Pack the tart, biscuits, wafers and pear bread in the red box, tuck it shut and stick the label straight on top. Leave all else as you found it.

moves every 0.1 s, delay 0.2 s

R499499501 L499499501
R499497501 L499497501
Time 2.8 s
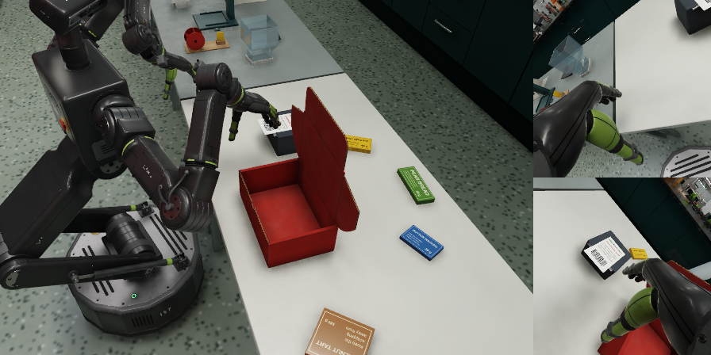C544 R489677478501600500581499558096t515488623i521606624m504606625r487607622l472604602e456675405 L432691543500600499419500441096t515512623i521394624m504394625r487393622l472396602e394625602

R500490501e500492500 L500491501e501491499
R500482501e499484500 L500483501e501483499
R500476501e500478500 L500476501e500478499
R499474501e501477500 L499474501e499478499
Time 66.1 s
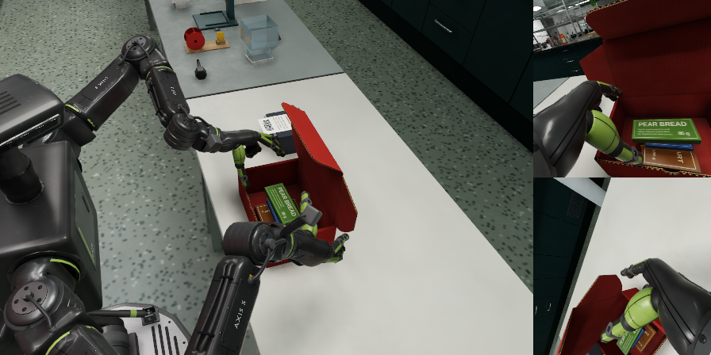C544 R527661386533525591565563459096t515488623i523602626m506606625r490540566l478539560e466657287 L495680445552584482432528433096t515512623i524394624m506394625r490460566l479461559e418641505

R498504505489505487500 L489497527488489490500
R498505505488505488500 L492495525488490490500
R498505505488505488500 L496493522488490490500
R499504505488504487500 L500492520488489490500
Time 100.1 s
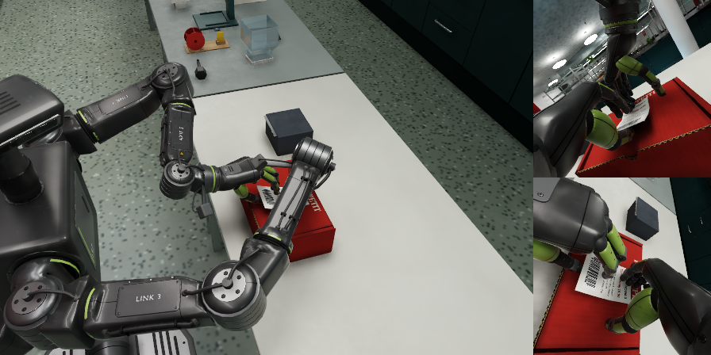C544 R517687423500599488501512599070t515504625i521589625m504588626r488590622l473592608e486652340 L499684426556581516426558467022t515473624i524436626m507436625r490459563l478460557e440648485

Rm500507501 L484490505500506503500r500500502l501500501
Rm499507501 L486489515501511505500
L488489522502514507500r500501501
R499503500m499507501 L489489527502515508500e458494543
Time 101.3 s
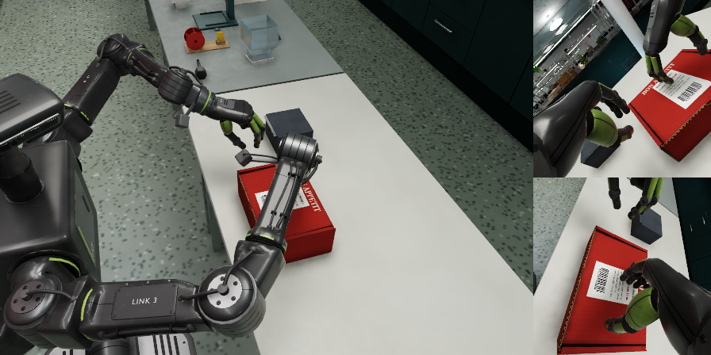C544 R508683420500599486501514599072t515504625i521589625m504591625r488590622l473592608e485649335 L487671459532595499405532502020t515471624i524436626m507436625r490460566l479460559e399646517

R499510499 L500496513
R499502498 L499498503
R499494497499500500500
R498487497m500501501e498490501
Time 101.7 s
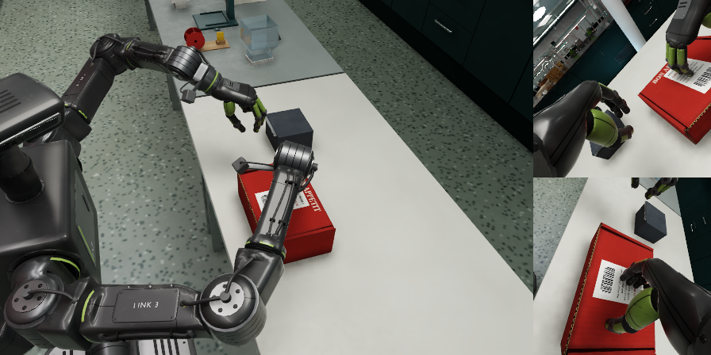C544 R508687420500599487501513599071t515504625i521589625m504589625r488590622l473592608e485652333 L487669469524597498403524505020t515471624i524436626m507436625r490460566l479460559e394647519

R487484495
R476488492
R478497492
R485506494
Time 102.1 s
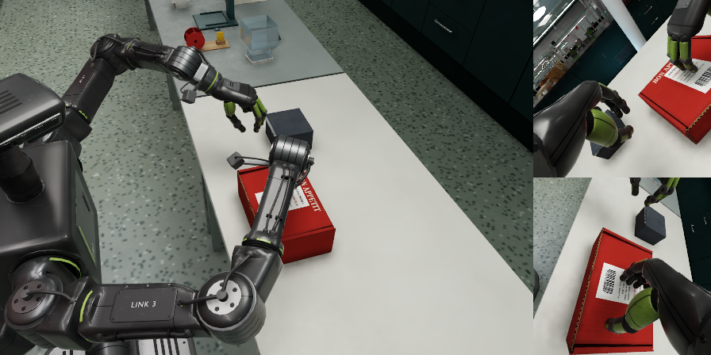C544 R504683419500599486501514599071t515504625i521589625m504590626r488590622l473592608e485649332 L487669469524597498403524505020t515471624i524436626m507436625r490460566l479460559e394647519

R492514496
R497517499
R499510499
hold
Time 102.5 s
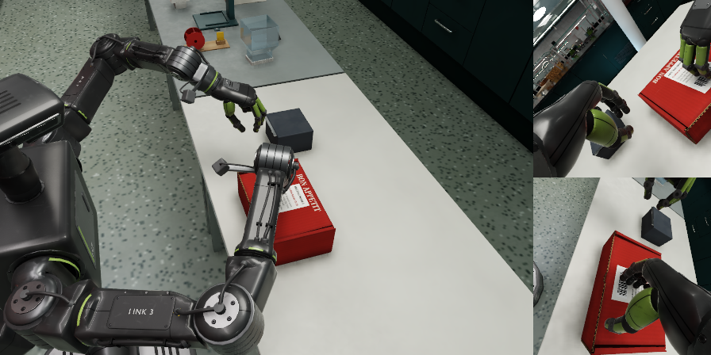C544 R498687417500599486501514599071t515504625i521589625m504590626r488590622l473592608e484650328 L487669469524597498403524505020t515471624i524436626m507436625r490460566l479460559e394647519

R500503498
hold
hold
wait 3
L500499498
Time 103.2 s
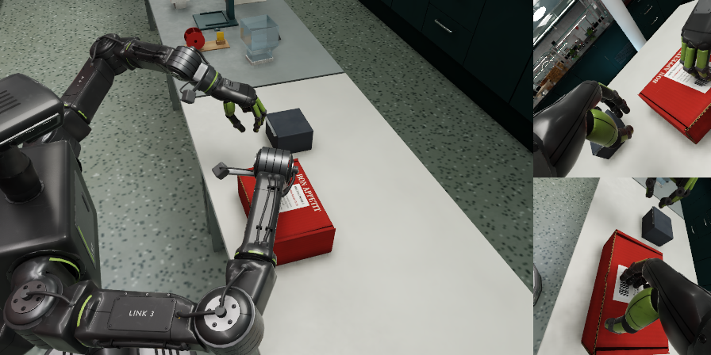C544 R498688417500599487501513599071t515504625i521589625m504589625r488590622l473592608e484651327 L487669469524597498403524505020t515471624i524436626m507436625r490460566l479460559e394647519

hold
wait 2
R500489498m500502501 L499494510500500502500t500512500i500488499m500487500
R501475496499501500500e497485502 L499489520500500504500t500524500i500476499m500476500
R506465488501506499500m501500500e494482490 L498486523500501505500t500529500i500471500m500473501
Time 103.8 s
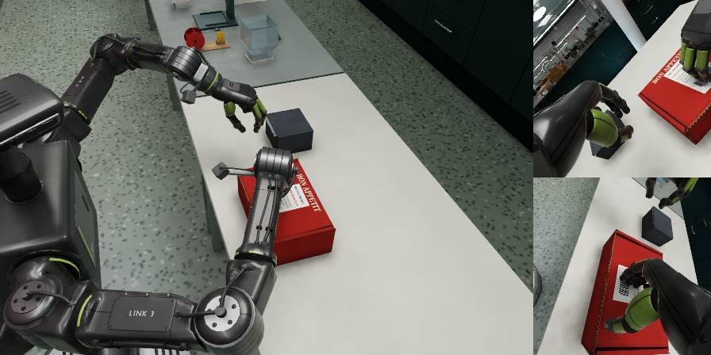C544 R498688417500599487501513599071t515504625i521589625m504589625r488590622l473592608e484651327 L487669469524597498403524505020t515471624i524436626m507436625r490460566l479460559e394647518

R511465475504511499500m500499500e492486477 L497487520501501504500m500481500
R515473466506515499500 L498492511501500502500
R518481461506517498500
R520486461506517498500 L500499499
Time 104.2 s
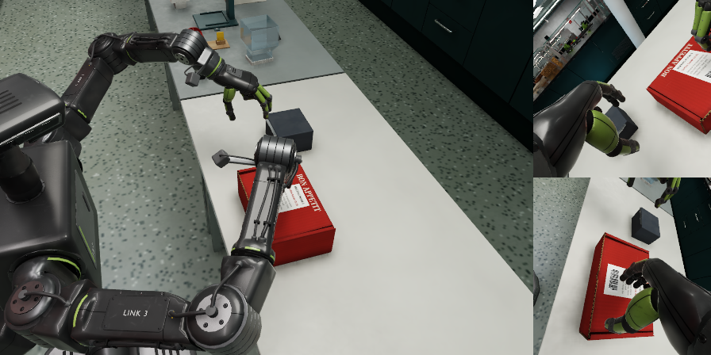C544 R501676412500599490510510599071t515504625i521589625m504591626r488590622l473592608e482645323 L487664478518598499402518506077t515499624i524406626m507408626r490460566l479460559e392646519

R519486462507517498500
R518486462507517498500
R517487463506516498500e484502469
R514490470505513498500e486500476
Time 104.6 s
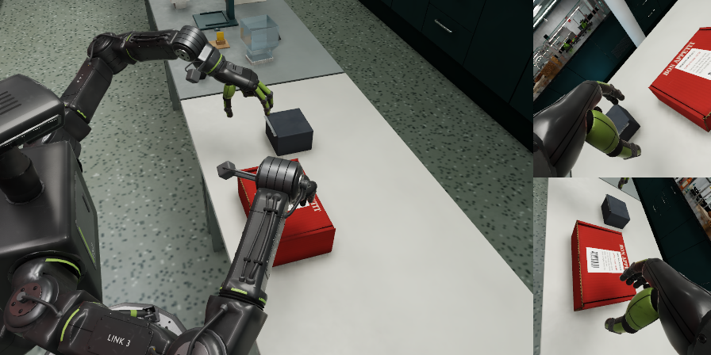C544 R510669396501600500535500594071t515504625i521589625m504590626r488590622l473592608e477646307 L487664479517598499402517505083t515502624i524405626m507405625r490460566l479460559e392646519

R510492479503510499500
R505496489
R501498497
R499499500500500500500
